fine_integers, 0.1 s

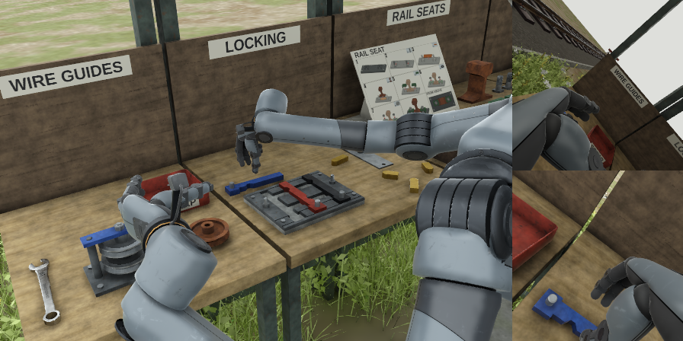R 784 -78 73, 0 2 -100, 96 -28 0, 42, tips 16 18 123, 26 76 125, 6 76 124, -13 40 66. L 457 387 308, 48 -87 -11, -87 -49 10, 96, tips 17 13 122, 29 -106 123, 6 -107 125, -18 -107 121. Base. Camera -129 744 663, 66 -61 -44, -70 -71 -6
78401,-7779,7339,-25032,-18795,-181,4172,1615,1756,12299,2617,7579,12467,560,7577,12426,-1309,4005,6635,45722,38660,30761,16909,-8886,14371,9600,1683,1263,12196,2906,-10595,12350,560,-10687,12460,-1799,-10704,12098,0,0,0

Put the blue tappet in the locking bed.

78718,-7905,5021,-25457,-18429,-193,4197,1623,1743,12300,2641,7578,12465,560,7559,12421,-1334,4023,6566,45695,38575,30789,16903,-8897,14367,9600,1683,1261,12196,2905,-10594,12350,560,-10686,12460,-1800,-10704,12098,-4,0,-4
